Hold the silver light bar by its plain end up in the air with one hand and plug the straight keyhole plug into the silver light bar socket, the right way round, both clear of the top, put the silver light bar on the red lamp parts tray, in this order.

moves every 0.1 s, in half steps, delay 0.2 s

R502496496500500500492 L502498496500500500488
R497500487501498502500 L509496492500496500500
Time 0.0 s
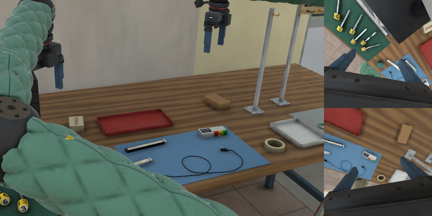C526 R553602591500600500550500586110e677552562 L429611493500600500550500586110e452572369

R490506475501494502484 L522492485499490498477
R482516453503490503500 L543488473499480496500
R474526429504484505491 L562490463498470494488e499492480
R465534412502482506500 L575502463498464491500e499494480
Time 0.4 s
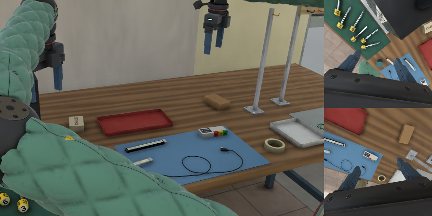C526 R551604588499600500548500588094e677552562 L432610491501600499546500589087e452572368

R462538408502480506492 L580520474497462490488e498502488
R462540408503480507500 L575542488497460490500
R461540410502480509492 L567554503498462491489
R462540408501478507500 L562564510500462490500
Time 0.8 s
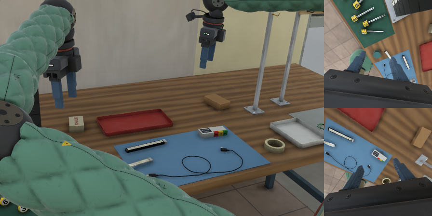C526 R544612570495600503536499593077e674551562 L448613486507600499521500598063e452570361

R462538408501478507492 L555568515501462489488e491526518
R461538403501480507500 L549570517501460489500
R462538405499480508492 L545570520501460492489
R462538405499478508500 L544572523502462490500
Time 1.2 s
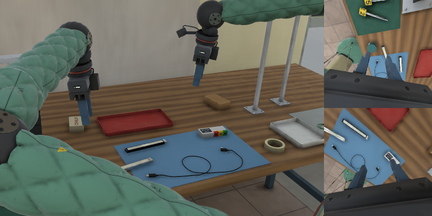C526 R536621551490599503521499598061e668548563 L460627489514599501492500600040e451573361

R463540406500478510491 L543574525502462490497e492534525
R462544408500480510500 L541574526504462492500e492532522
R463548412499480508494 L538568526505462493500e493532523
R465556415499480508500 L533560522505468493500e493530521
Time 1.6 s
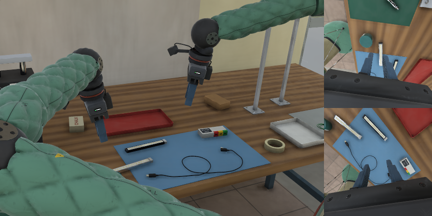C526 R528630532483599502506499600044e657544562 L469644494519598507464501593026e449579364

R469564420499478508500 L524542514505478493500e494528518
R469568423499478508500 L516522507502486496500e496518514
R469566427498480507500e408512510 L506506501502494499500
R475554438498484507500e422538524
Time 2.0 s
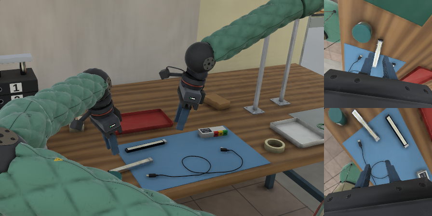C526 R521643515478598498490500600038e643541561 L475655499522597513446500584026e448583367

R482538455499488506500e443544528
R490520475498494504500
hold
R501498494
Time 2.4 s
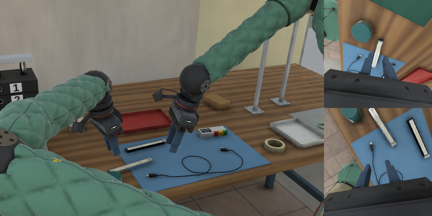C526 R516654503475597495480499598038e628545564 L476656499522597514445500583026e448583367

hold
hold
hold
hold
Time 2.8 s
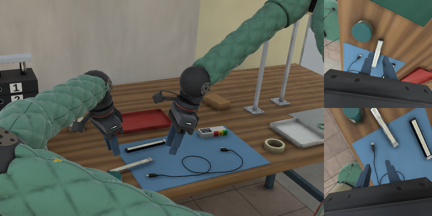C526 R516654503474597494479500598038e627546564 L476656499521597514445500583026e448583367

R500496497 L502496499
R502494496
L502496496
L502496496
hold
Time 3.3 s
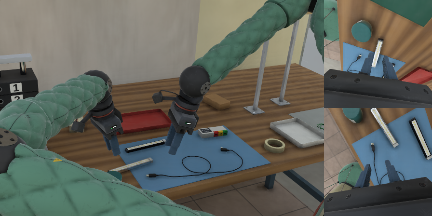C526 R516654503474597494480500598038e627546564 L476656499522597514445500583026e448583367

L502500499
L500510500
L500522500
L498544501
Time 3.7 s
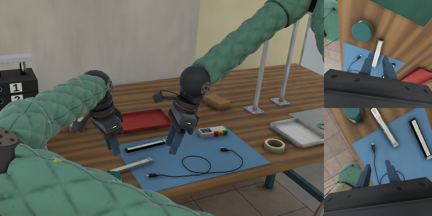C526 R516654503474596494480500598038e628546564 L476656499522597514445500583026e448583367

L500560500e493536521
L500562500e494534518
L502548499
L502534496
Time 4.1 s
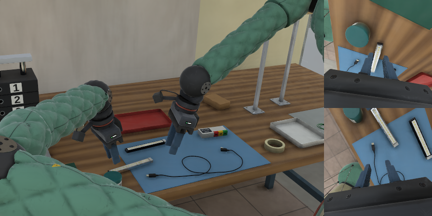C526 R516654503474597494480500598038e627546564 L476665500522597514445500583026e447588369

L500520497
hold
hold
L500496497500498500474
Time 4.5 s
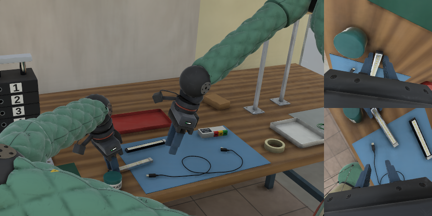C526 R516654503474597494480500598038e627545564 L475673500522597514445500583026e446592370

hold
hold
hold
L502498499
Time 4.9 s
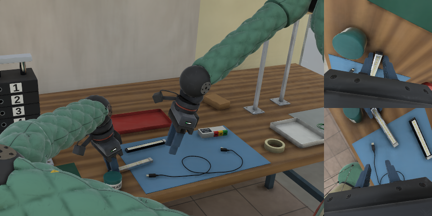C526 R516654503474596494480500598038e627546564 L475674500522597514444500583026e446592370

hold
hold
hold
L500478497
R499498498 L502454499500504500500
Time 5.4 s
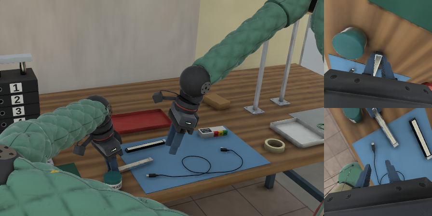C526 R516654503474597494480500598038e627546564 L475674500522597514444500583017e446592370

R492504493 L501430504500514500500e507482512
R482512487e456524509 L501418514500526500500e510482525
R464524478e431536517 L499428540500534500500e515494554
R452534475e414528505 L499452565500538500500
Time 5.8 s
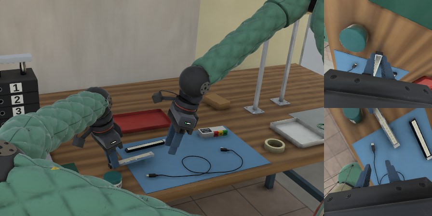C526 R515655502474596494480500598038e626546564 L476666500522597513448500585017e447589370

R457530478e423516497 L498472581500538500500
R472518481e447526504 L499480585501538502500
R488506489e472526510 L501484584501538502500
Re485518507 L501484581501536502500
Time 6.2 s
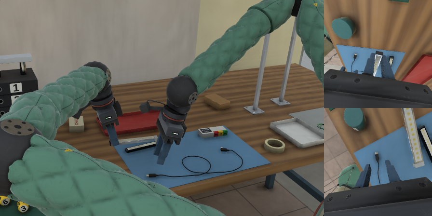C526 R508660499475597495480500598038e613550565 L475655510525597507469501595017e450587384

L499488560500526500500
L497492538502516499500
L498496517503508500500
R499496496 L500496503
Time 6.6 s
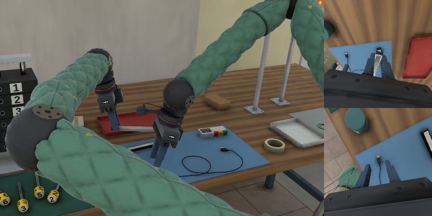C526 R505662497474597494479500598038e611552566 L474652530526597500497501600017e456590402

hold
L502496499500500500500
R502500499
R500512500
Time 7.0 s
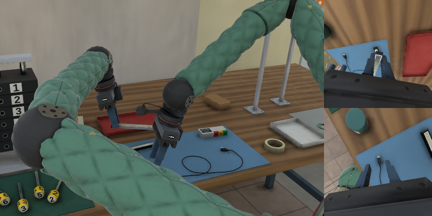C526 R505662497474597494480500598038e611552566 L474652532526597500500500600017e457591405

R500524500500502500500
R500538500500504500500
R502546499502504499500
R502540499
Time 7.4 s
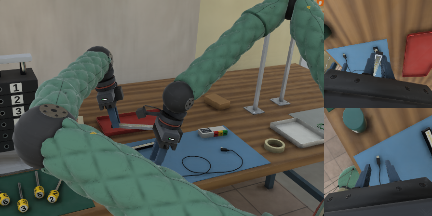C526 R505665497474597494480500598038e609553566 L474652532526597500500500600017e457591405

R500526497
R500510497
hold
hold
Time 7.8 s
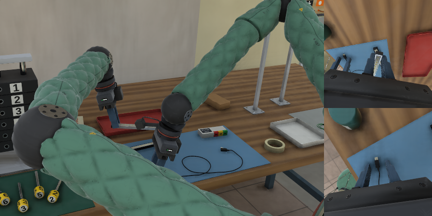C526 R505673498475597495482500598038e604554566 L474652532526597500500500600017e457591405

R502498499501500502462
hold
hold
R500496497
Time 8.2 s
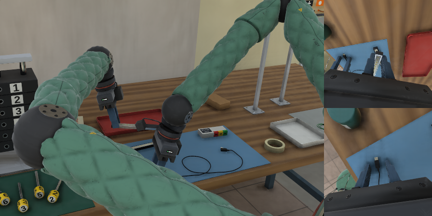C526 R505674498474597496482500598038e604555566 L474652532526597500500500600017e457591405

hold
hold
hold
hold
R500478497e503510507
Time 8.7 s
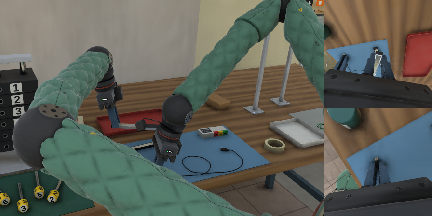C526 R505674498474597496482500598009e604554566 L474652532526597500500500600017e457591405

R502456499500502500500
R508430509500506500500
R512416524500508500500
R522422549500508500500
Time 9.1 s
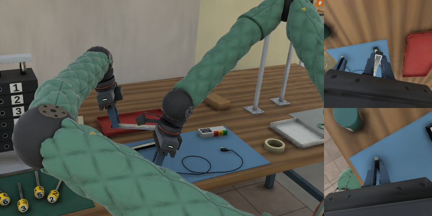C526 R505668498474597496483500599009e607554566 L474652532526597500500500600017e457591405

R531444573500508500500
R536462589500510500500e590538533
R538472595500510500500e586546531
R538476595502510499500e580544526
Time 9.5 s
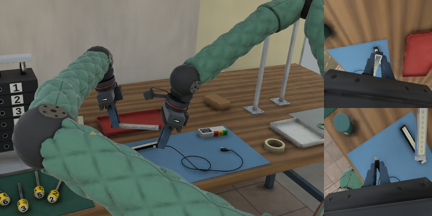C526 R510654510473596497489500599009e624552568 L474652532526597500500500600017e457591405

R537478594502510499500
R527476594502510499500
R512478588502508499500
R487486554502506499500
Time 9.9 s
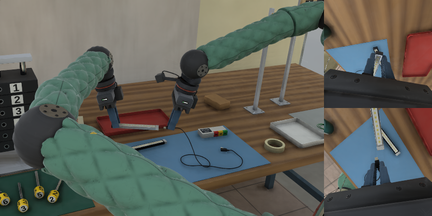C526 R517649531473596498496501600009e644561574 L474652532526597500500500600017e457592405

R472494523
R477496500503502500500
R493496498501502502500 L499496496
hold
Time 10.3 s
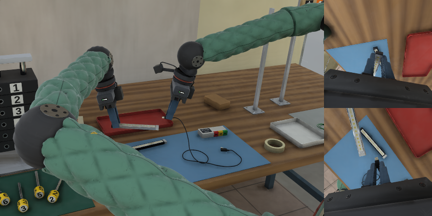C526 R514648542474597500500500600009e647563574 L474652532526597500500500600017e457592405

L503494497
R500496497
L500498497
R499496496
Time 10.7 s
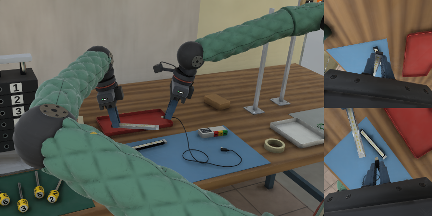C526 R514647542473596500501500600009e647563574 L474652532526597500500500600017e457591405

hold
hold
R500496497
hold
hold
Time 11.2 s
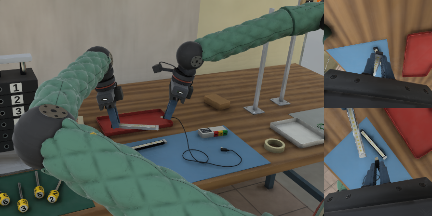C526 R514647541474596500501500600009e647562574 L474652532526597500500500600017e457592405

R502500490
R503504482
R503510472
R504514463
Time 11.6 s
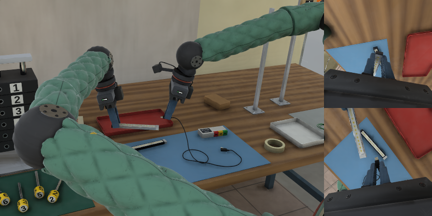C526 R514648541474596500501500600009e647562574 L474652532526597500500500600017e457592405

R503516462e471502503
R499512467e468502502
R494506479e470500501
R492500491e474500500
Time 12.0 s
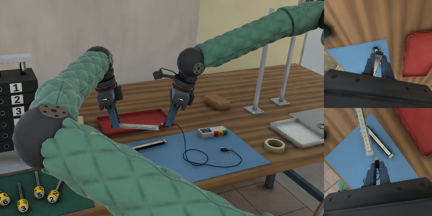C526 R515651535474596500501500600009e644561574 L474652532526597500500500600017e457592405

R495498497e481504502
Re485506504 L500496497
hold
hold
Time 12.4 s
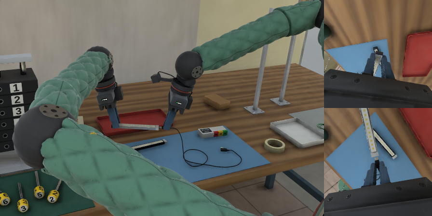C526 R513652532474596500501500600009e641560574 L474652532526597500500500600017e457592405

hold
hold
R503496497
hold
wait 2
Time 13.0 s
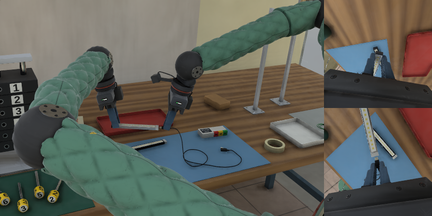C526 R513652532474596500501500600009e641560574 L474652532526597500500500600017e457591405

R499498498
R496498498
R493498498
R490496498
R489496499
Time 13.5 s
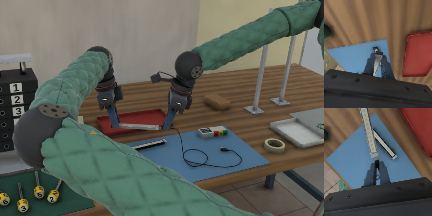C526 R513652532474596500501500600009e641560574 L474652532526597500500500600017e457591405

R486496498
R485496497
R485494497501500502500
hold
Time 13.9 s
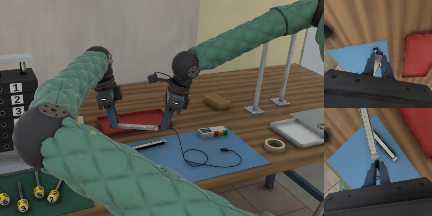C526 R511652533475597500501500600009e638559573 L473652532525597500500500600017e457591405

R493496498
R502496499
R507496499
R509496498
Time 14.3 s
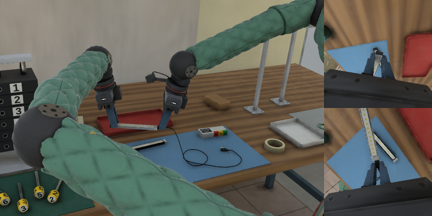C526 R510652532475597500501500600009e637558573 L473652532525597500500500600017e457591405

R507498497
hold
hold
hold
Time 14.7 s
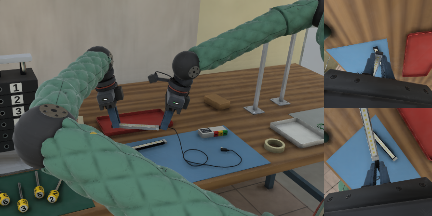C526 R511652533474596500501500600009e639559573 L474652532526597500500500600017e457592405

R502496499
R500496497500500500525
hold
R500496497
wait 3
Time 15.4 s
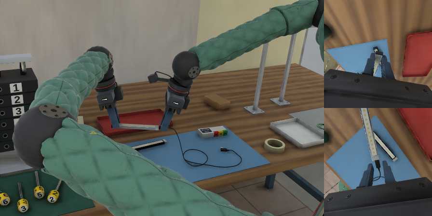C526 R511652532474596500501500600024e639559573 L474652532526597500500500600017e457592405

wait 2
R503482497
R510464497
R522440495
R534424491e537500496 L502496499
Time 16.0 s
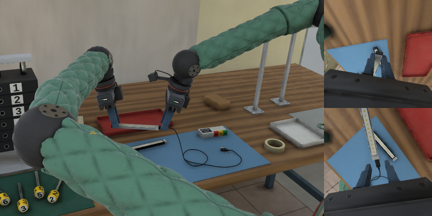C526 R511650533474596500501500600034e639559573 L474652532526597500500500600017e457591405

R550418488e552504497 L500496510
R560430485e556510499 L497498528500496500500
R551448487e543508499 L493500555500492500500
R531470491e520508499 L492504576500490500500
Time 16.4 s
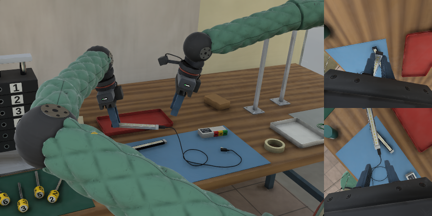C526 R520635531473596501501500600034e650558572 L474652534526597500500500600017e458592406

R515484493 L489506591500490500500
L489506591501490502500
L490510593501488502500e575534609
L492516589501488502500e583540610
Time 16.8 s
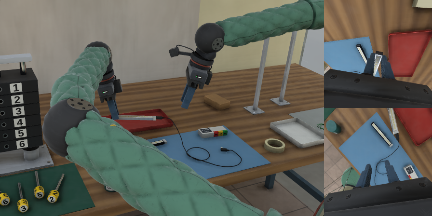C526 R526630530473596500501500600034e658559571 L471653551527596501493501600017e465595421

L493534580501488502500e587552608
L495548563501490502500
L495544542501492502500
L498532522501494502500
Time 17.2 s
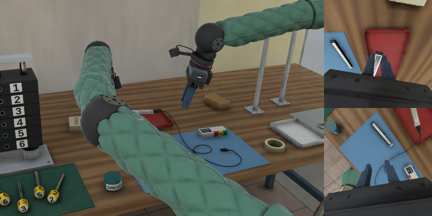C526 R526630530474596500501500600034e658559571 L469659570526596503485501599017e479601441

L497512505
L500502497
hold
hold
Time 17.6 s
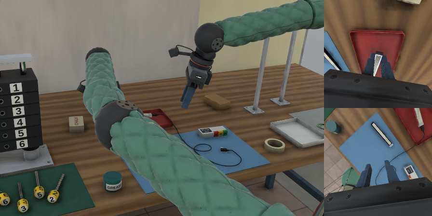C526 R526630530474596500501500600034e658559571 L468665575525597504481501598017e486607448

L502506496
R500496497 L502516496
L502526496
L500528497
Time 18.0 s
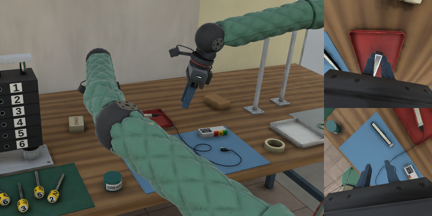C526 R526630530474596500501500600034e658559571 L469667575525597504481501598017e486608448

L500522497
L502514496
L503506495
hold
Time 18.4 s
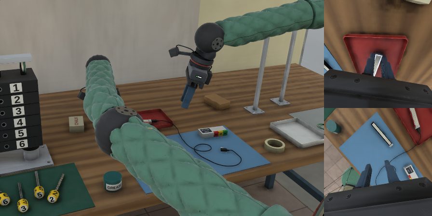C526 R526630530474596500501500600034e658559571 L469673575526597504481501598017e486612449

L502498496
hold
L502498496500500500521
hold
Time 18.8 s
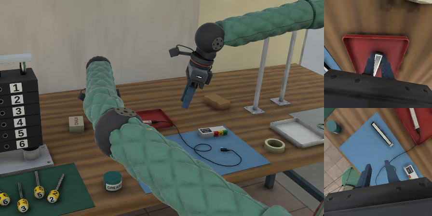C526 R526630530474596500501500600034e658559571 L469673575525597504481501598017e485612449

hold
hold
L502492496
L502476496
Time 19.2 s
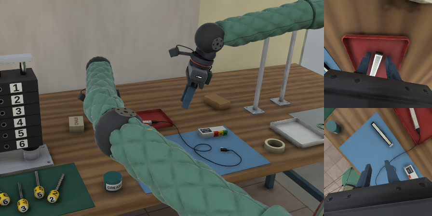C526 R526630530474596500501500600034e658559571 L469673575526597504481501598038e485612449

L499454496
L496426495e530478522
L495408494e536468525
L491398492e541468529
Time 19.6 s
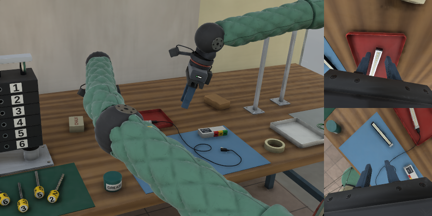C526 R526630530474596500501500600034e658559571 L468667575525597504481501598038e486610449

L491408492
L492426493
L497452493
L498478494
